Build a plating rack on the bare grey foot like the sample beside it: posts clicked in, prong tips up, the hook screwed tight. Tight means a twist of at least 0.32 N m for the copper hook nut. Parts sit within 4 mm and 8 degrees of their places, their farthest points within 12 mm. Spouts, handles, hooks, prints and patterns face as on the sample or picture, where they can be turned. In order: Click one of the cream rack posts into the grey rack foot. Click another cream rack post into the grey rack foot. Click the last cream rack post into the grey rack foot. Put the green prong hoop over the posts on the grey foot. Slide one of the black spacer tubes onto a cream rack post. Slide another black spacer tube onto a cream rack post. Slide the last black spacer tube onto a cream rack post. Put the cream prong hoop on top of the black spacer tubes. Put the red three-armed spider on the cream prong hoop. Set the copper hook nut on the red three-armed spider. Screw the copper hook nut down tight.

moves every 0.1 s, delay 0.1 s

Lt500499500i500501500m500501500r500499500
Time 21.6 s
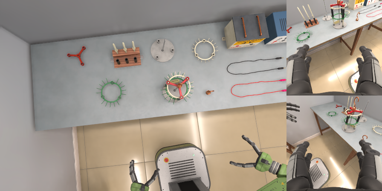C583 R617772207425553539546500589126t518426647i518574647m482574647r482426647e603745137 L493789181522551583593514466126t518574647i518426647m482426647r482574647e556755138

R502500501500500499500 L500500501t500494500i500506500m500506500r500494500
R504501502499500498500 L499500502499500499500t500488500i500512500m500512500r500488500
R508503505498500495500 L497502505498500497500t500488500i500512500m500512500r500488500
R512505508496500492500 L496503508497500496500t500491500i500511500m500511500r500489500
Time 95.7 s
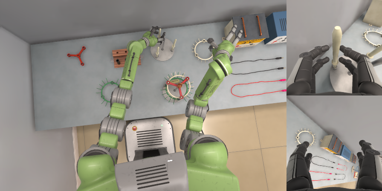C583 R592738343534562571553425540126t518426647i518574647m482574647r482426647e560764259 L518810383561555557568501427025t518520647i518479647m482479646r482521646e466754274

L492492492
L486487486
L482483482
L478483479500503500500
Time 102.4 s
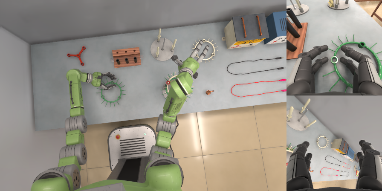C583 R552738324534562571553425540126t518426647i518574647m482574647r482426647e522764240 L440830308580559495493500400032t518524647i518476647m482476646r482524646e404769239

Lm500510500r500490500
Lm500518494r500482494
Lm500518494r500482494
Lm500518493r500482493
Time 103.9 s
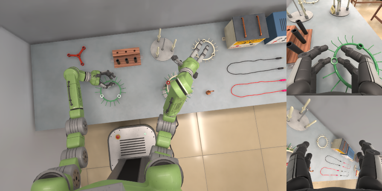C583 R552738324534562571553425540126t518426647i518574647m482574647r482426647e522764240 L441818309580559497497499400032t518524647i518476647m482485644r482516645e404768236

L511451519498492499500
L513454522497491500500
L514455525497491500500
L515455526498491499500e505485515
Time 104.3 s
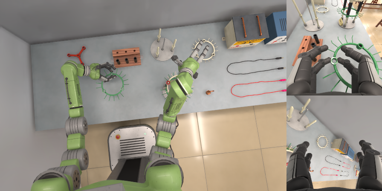C583 R552738324534562571553425540126t518426647i518574647m482574647r482426647e522764240 L446798318580559505509496401032t518524647i518476647m482485644r482516645e406764238

L515456526498491499500e505484516
L516457525498491499500e506482517
L514460524499492499500e506480516
L512466520499493500500e505482514
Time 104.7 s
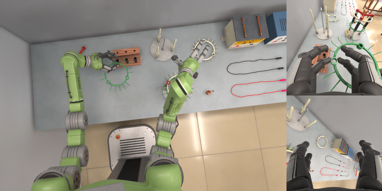C583 R552738324534562571553425540126t518426647i518574647m482574647r482426647e522765240 L452780330580559514522493403032t518524647i518476647m482485644r482516645e408757244

L508475514499494500500e504486510
L505484508499496500500e502491506
L502492502e501496503
Le500499502
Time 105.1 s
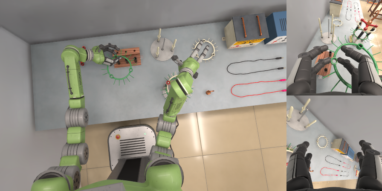C583 R552738324534562571553425540126t518426647i518574647m482574647r482426647e522764240 L456771336578559519529492405032t518524647i518476647m482485644r482516645e410751249

hold
L499499499500500499500
hold
hold
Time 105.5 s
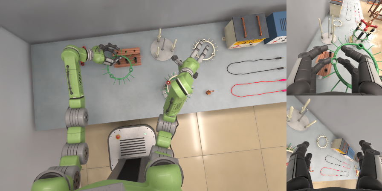C583 R552738324534562571553425540126t518426647i518574647m482574647r482426647e522765240 L456770336579559519529491405032t518524647i518476647m482485644r482516645e410751249

B503494500
B508484500
B513472500
B518462500
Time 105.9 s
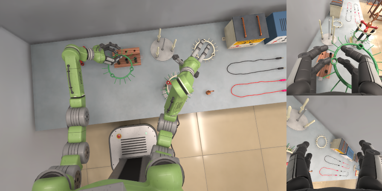C583 R554737326534562571552425540126t518426647i518574647m482574647r482426647e524765242 L458770338579558519529492405032t518524647i518476647m482485644r482516645e413751251

B522454500
B526447500
B528442500
B529441500
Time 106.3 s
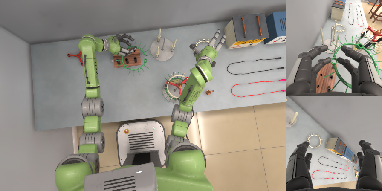C583 R575738339534562571553425540126t518426647i518574647m482574647r482426647e542765253 L479771351579559519529491405032t518524647i518476647m482485644r482516645e430750262

B528442500
B526446500
B523451500
B520459499
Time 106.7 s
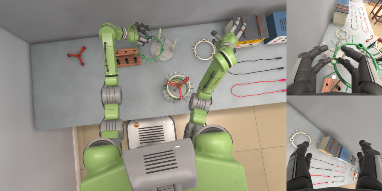C583 R598739354534562571553425540126t518426647i518574647m482574647r482426647e565765267 L502771365579559519529491405032t518524647i518476647m482485644r482516645e453751276

B516467499
B510478500
B504490501
hold
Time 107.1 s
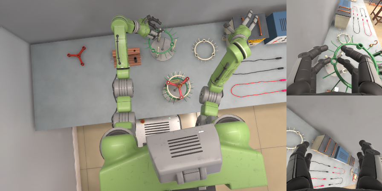C583 R611739361534562571553426541126t518426647i518574647m482574647r482426647e578764276 L514771373579559518529491405032t518524647i518476647m482485644r482516645e467751285

hold
hold
hold
hold
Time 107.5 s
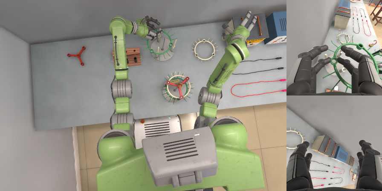C583 R608738360534562571552425540126t518426647i518574647m482574647r482426647e579765276 L512770372579558519529492405032t518524647i518476647m482485644r482516645e467751285

hold
hold
hold
hold
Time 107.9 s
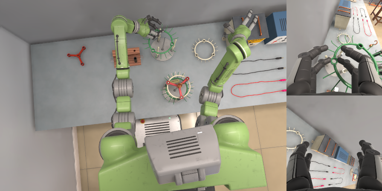C583 R610739361534562571553425540126t518426647i518574647m482574647r482426647e579765276 L513771373579559519529491405032t518524647i518476647m482485644r482516645e468751285

hold
L502499503500499500500
L506499509499497500500
L510500516499494500500
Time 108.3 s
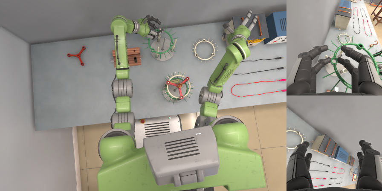C583 R609738360534562571553425540126t518426647i518574647m482574647r482426647e579765276 L514770373579559519530492405032t518524647i518476647m482485644r482516645e468750285

L511502520498492500500
L509503516499493500500
L505504509500495500500
L501503503500497500500
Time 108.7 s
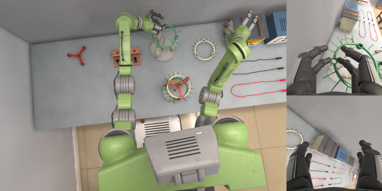C583 R610738361534562571553425540126t518426647i518574647m482574647r482426647e579765276 L518772381576559525538490408032t518524647i518476647m482485644r482516645e470748289

hold
hold
hold
L501504499
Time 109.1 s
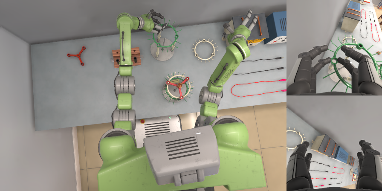C583 R609738360534562571553425540126t518426647i518574647m482574647r482426647e579765276 L518773382576559527540490409032t518524647i518476647m482485644r482516645e471749289

L502509499500501500500
L502512499500502500500
L501513499500502500500
L501515499
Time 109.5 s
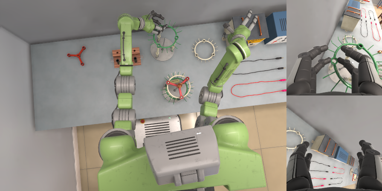C583 R610738360534562571553425540126t518426647i518574647m482574647r482426647e579765276 L519777382576559525538490408032t518524647i518476647m482485644r482516645e471749289

L500515499
L499514498
L499516498
L499522498
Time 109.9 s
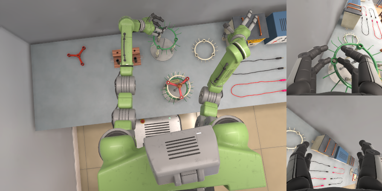C583 R610738360534562571553425540126t518426647i518574647m482574647r482426647e579765276 L519784382577559525538490408032t518524647i518476647m482485644r482516645e471751289

L499529499
L499533499
L500533499
L500531498
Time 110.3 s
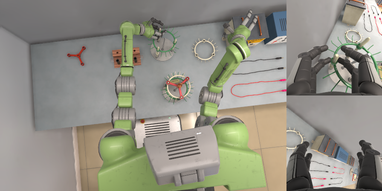C583 R610738360534562571553425540126t518426647i518574647m482574647r482426647e579765276 L519796382577559525538490408032t518524647i518476647m482485644r482516645e471753289

L499528498
L499522498
L499513498
L499505498
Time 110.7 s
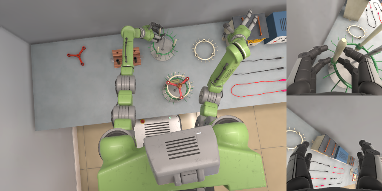C583 R610738360534562571553425540126t518426647i518574647m482574647r482426647e579765276 L519808382577559525538490408032t518524647i518476647m482485644r482516645e471754291

hold
hold
hold
Lm500496500r500504500
Lm500490499r500511500
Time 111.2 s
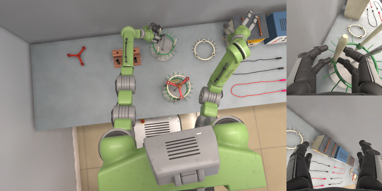C583 R610738360534562571553425540126t518426647i518574647m482574647r482426647e579765276 L519808382576559525538490408032t518524647i518476647m482485644r482516645e471754291

Lm500491498r500510499
Lm500490499r500510499
Lm500496502r500502501
Lm500500503r500498502
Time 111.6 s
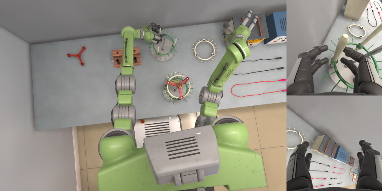C583 R610738360534562571553425540126t518426647i518574647m482574647r482426647e579765276 L519809382577559525538490408032t518524647i518476647m482475643r482527644e471754291

Lm500503503r500496502
Lm500503502r500496501
hold
hold
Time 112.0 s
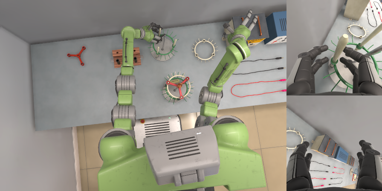C583 R610738360534562571553425540126t518426647i518574647m482574647r482426647e579765276 L519809382577559525538490408032t518524647i518476647m482477646r482523646e471754291

hold
L499493498t500501500i500499500m500498500r500502500
L497486498
L490479495
L482475493
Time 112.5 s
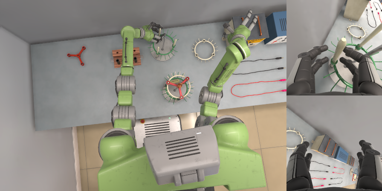C583 R610738360534562571553425540126t518426647i518574647m482574647r482426647e579765276 L519806382576559525538490408033t518525647i518476647m482476646r482524646e471754290

L476476491
L473478489501499499500
L469487486501496500500
L466496483501493500500
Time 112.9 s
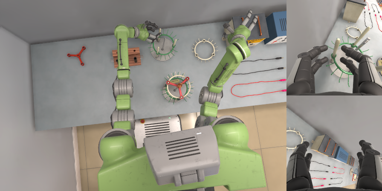C583 R610738360534562571553425540126t518426647i518574647m482574647r482426647e579765276 L509797379576559526539490408034t518525647i518475647m482475646r482525646e467757285

L461506480502491500500
L458513478502490501500
L460516478502491501500
L466514481502492500500
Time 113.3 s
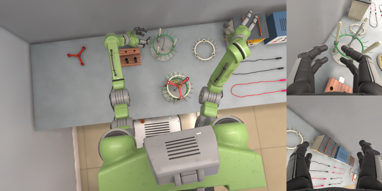C583 R609738360534562571553425540126t518426647i518574647m482574647r482426647e579765276 L493798372572559537550493414034t518525647i518475647m482475646r482525646e462765272

L476510487501494500500
L485506492
L494503496500499500500
L498501498500499500500
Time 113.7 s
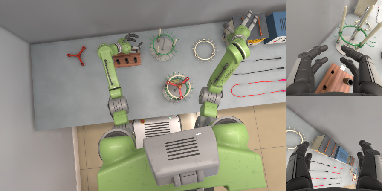C583 R609738360534562571553425540126t518426647i518574647m482574647r482426647e579765276 L482803366568559544558495418034t518525647i518475647m482475646r482525646e460770264

hold
hold
B499500500
B492505500
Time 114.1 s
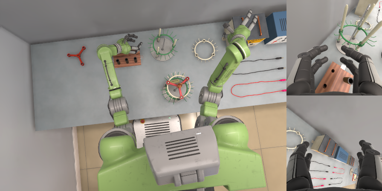C583 R609738360534562571553425540126t518426647i518574647m482574647r482426647e579765276 L482803366567559545558495419034t518525647i518475647m482475646r482525646e460771263

B480514499
L499498496 B470522499
B467524499
B472520500
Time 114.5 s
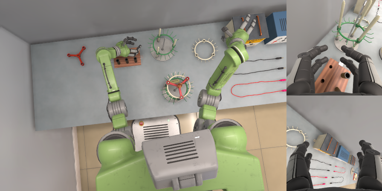C583 R607740354534563570553426541126t518426647i518574647m482574647r482426647e575765268 L479804360567559544558494419034t518525647i518475647m482475646r482525646e456771255

B484511500
hold
hold
hold
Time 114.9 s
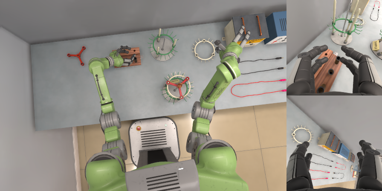C583 R599736341534561571552424540126t518426647i518574647m482574647r482426647e570765260 L472802348568558545558495419034t518525647i518475647m482475646r482525646e451771247

hold
hold
hold
hold
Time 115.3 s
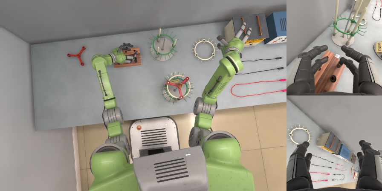C583 R602739346534562570553425540126t518426647i518574647m482574647r482426647e571765261 L474804351567559544558494419034t518525647i518475647m482475646r482525646e452771248

hold
hold
hold
L496500497500499500500
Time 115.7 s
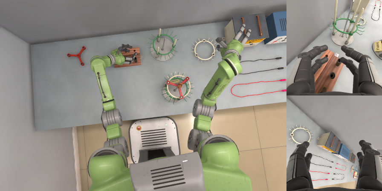C583 R601738344534562571553425540126t518426647i518574647m482574647r482426647e570765261 L473803350568559545558495419034t518525647i518475647m482475646r482525646e451771248

L489500491501498500500
L479501486501496500500
L470503483502494501500
L461505480502492501500
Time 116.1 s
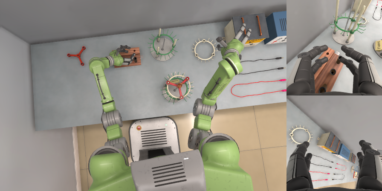C583 R601738345534562571553425540126t518426647i518574647m482574647r482426647e571765261 L469804348566559547561495421034t518525647i518475647m482475646r482525646e451772245

L458507479502491501500
L461508481502491501500
L468509485502491501500
L479509490501493501500
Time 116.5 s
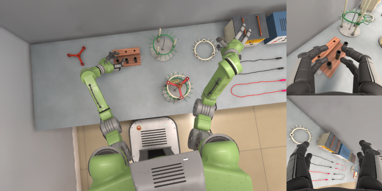C583 R601738345534562571553425540126t518426647i518574647m482574647r482426647e571765261 L452807340559558557570499429034t518525647i518475647m482475646r482525646e449775235

L489508495501495501500
hold
L499501500500499500500
hold
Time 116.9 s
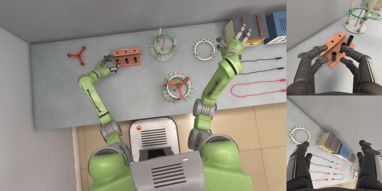C583 R601738345534562571553425540126t518426647i518574647m482574647r482426647e571765261 L446810338554557562575500434034t518525647i518475647m482475646r482525646e449777231

hold
L503502501
L505507504
L508512507
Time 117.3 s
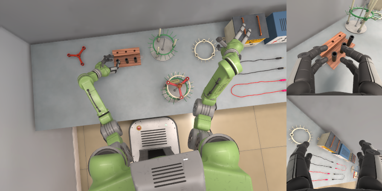C583 R601738345534562571553425540126t518426647i518574647m482574647r482426647e571765261 L446810338554558562576500435034t518525647i518475647m482475646r482525646e449777231

L510515510
L509513509
L506508506
L503504502
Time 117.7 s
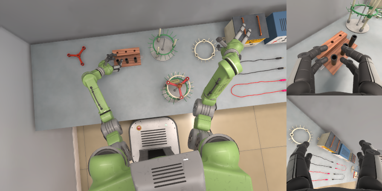C583 R601738345534562571553425540126t518426647i518574647m482574647r482426647e571765261 L450816342554558562575500434034t518525647i518475647m482475646r482525646e450778234

hold
hold
hold
Lm500509500r500491500
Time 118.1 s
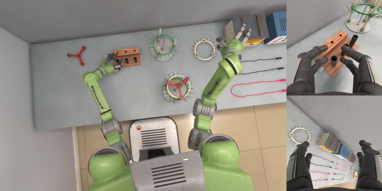C583 R601738345534562571553425540126t518426647i518574647m482574647r482426647e571765261 L451817343554558562576500434034t518525647i518475647m482475646r482525646e450778234

Lm500518495r500482495
Lm500518494r500482494
Lm500518493r500482493
Lm500518492r500482492
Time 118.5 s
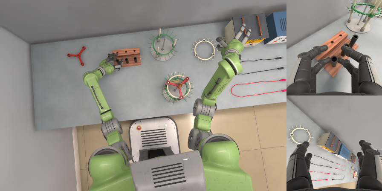C583 R601738345534562571553425540126t518426647i518574647m482574647r482426647e571765261 L451817343554558562576500435034t518525647i518475647m482485645r482515645e450778234

hold
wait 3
L500493499
L500485499
L500476499
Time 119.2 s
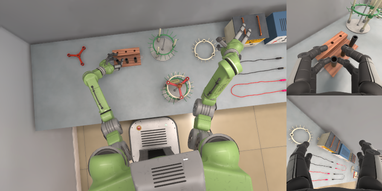C583 R601738345534562571553425540126t518426647i518574647m482574647r482426647e571765261 L451815343554558562576500435034t518525647i518475647m482485645r482515644e450778234

L502469500
L510462504500502499500
L518458509500504500500
L526460515500505500500
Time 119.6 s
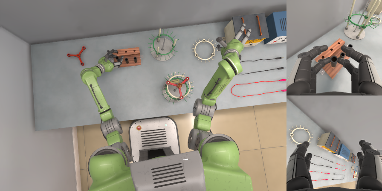C583 R601738344534562571553425540126t518426647i518574647m482574647r482426647e571765261 L453802344555557561575500433034t518525647i518475647m482485645r482515644e450775235

L532463518500505500500
L537466520500504499500
L539468521501504500500
L540471521501504500500
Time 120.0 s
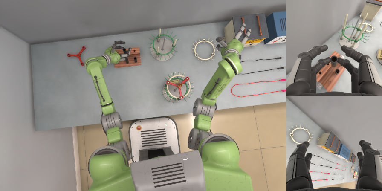C583 R601738345534562571553425540126t518426647i518574647m482574647r482426647e571765261 L467787353558557557570500429034t518525647i518475647m482485645r482515644e451770243

L540472522500504500500
L541474523500504500500
L541475523501504500500
L542477523501504500500
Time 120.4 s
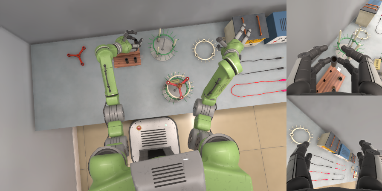C583 R601738345534562571553425540126t518426647i518574647m482574647r482426647e571765261 L485776363562558554566500424034t518525647i518475647m482485645r482515644e455763254

L543479523500504499500
L544481523500504499500
L543483523500504500500
L540488522501504500500
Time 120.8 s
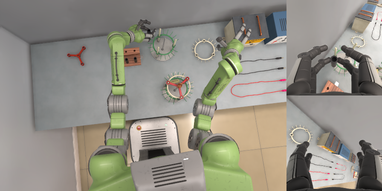C583 R601738345534562571553425540126t518426647i518574647m482574647r482426647e571765261 L504767373565557549561499420034t518525647i518475647m482485645r482515644e462753266

L536493520501504500500
L526498514501503500500
L515500508501502500500
L505501502
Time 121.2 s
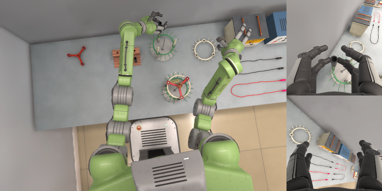C583 R602738345534562571553425540126t518426647i518574647m482574647r482426647e571765260 L518765381568557546556500417034t518525647i518475647m482485645r482515644e468744275

hold
hold
hold
L499500499
L498500499
